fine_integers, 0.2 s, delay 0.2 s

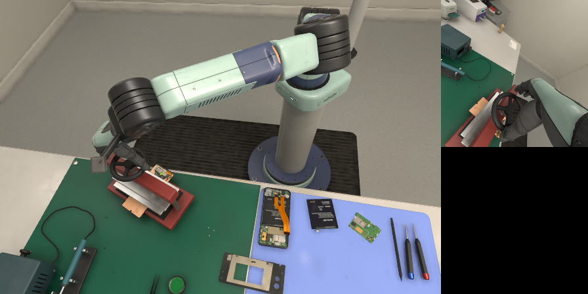R 715 97 200, -1 1 -100, 56 -83 -2, 95, tips 13 -8 124, 19 101 125, 3 102 125, -12 101 122, -28 99 105. Camera 671 524 742, -24 -50 -83, -83 55 -9
71473,9706,19980,-29891,-9152,110,9501,1346,-836,12389,1920,10109,12548,324,10221,12548,-1249,10117,12206,-2777,9941,10491

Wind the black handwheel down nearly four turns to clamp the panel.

71198,9850,19997,-21324,-22992,76,9582,1496,-1122,12378,2031,10350,12541,423,10490,12552,-1251,10540,12209,-2772,10280,10336
